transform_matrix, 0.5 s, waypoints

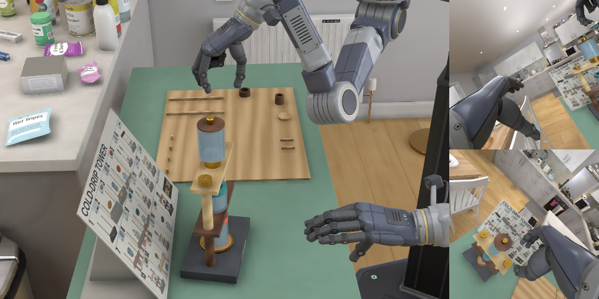R 505 -408 423, 1 0 -100, 64 -77 1, 48, tips 15 15 124, 24 78 126, 6 78 125, -10 40 66, -21 39 60. L 712 -66 289, 26 -68 -69, -43 56 -71, 96, tips 15 12 123, 21 -106 124, 4 -106 125, -13 -107 122, -28 -104 102. Base. Camera 1501 203 1013, -72 -44 -54, -50 86 -3
right matrix: 0.768 0.640 0.012 0.505 0.640 -0.768 0.003 -0.408 0.012 0.006 -1.000 0.423; gripper: 0.048; thumb: 0.015 0.015 0.124; index: 0.024 0.078 0.126; middle: 0.006 0.078 0.125; ring: -0.010 0.040 0.066; little: -0.021 0.039 0.060
left matrix: -0.865 -0.432 0.256 0.712 -0.480 0.559 -0.676 -0.066 0.149 -0.708 -0.691 0.289; gripper: 0.096; thumb: 0.015 0.012 0.123; index: 0.021 -0.106 0.124; middle: 0.004 -0.106 0.125; ring: -0.013 -0.107 0.122; little: -0.028 -0.104 0.102
base: 0.000 0.000 0.000

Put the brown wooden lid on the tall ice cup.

right matrix: 0.769 0.639 0.005 0.449 0.639 -0.769 0.000 -0.413 0.004 0.003 -1.000 0.426; thumb: 0.015 0.016 0.124; little: -0.021 0.040 0.059
left matrix: -0.865 -0.432 0.256 0.712 -0.480 0.560 -0.676 -0.066 0.149 -0.707 -0.691 0.289
